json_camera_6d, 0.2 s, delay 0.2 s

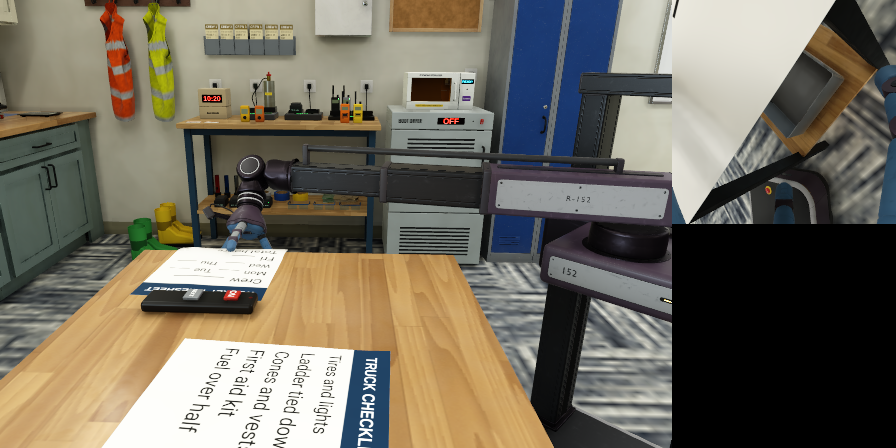R -205 100 1069, -4 89 -45, 3 45 89, 142, tips 0 -102 135, 71 41 147, -70 41 147. Camera 1260, 1 -95 -31
{"arm": {"position": [-0.205, 0.100, 1.069], "rotation": [-0.999, -0.025, 0.048, 0.032, 0.453, 0.891], "gripper": 0.142, "thumb": [0.000, -0.102, 0.135], "index": [0.071, 0.041, 0.147], "middle": [-0.070, 0.041, 0.147]}}

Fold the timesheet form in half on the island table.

{"arm": {"position": [-0.208, 0.095, 1.039], "rotation": [-0.998, -0.018, 0.062, 0.044, 0.517, 0.855], "gripper": 0.142, "thumb": [0.000, -0.099, 0.137], "index": [0.071, 0.041, 0.147], "middle": [-0.071, 0.041, 0.147]}}
